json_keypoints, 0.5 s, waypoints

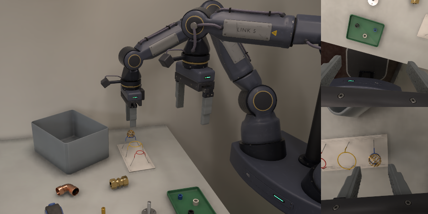R 470 -380 113, 0 0 -100, -15 -99 0, 44. L 444 -45 273, 0 0 -100, 0 -100 0, 110. Camera 905 636 610, -44 -82 -37, -88 47 3
{"right": {"points": [470.7, -380.1, 233.2, 475.0, -348.2, 113.2, 465.3, -412.0, 113.3]}, "left": {"points": [443.8, -44.7, 392.8, 443.6, -109.5, 272.7, 443.5, 20.5, 272.9]}}

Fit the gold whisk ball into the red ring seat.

{"right": {"points": [471.1, -380.5, 207.3, 476.0, -348.8, 87.3, 466.4, -412.5, 87.3]}, "left": {"points": [443.4, -44.5, 393.0, 443.3, -109.4, 272.9, 443.2, 20.6, 273.1]}}
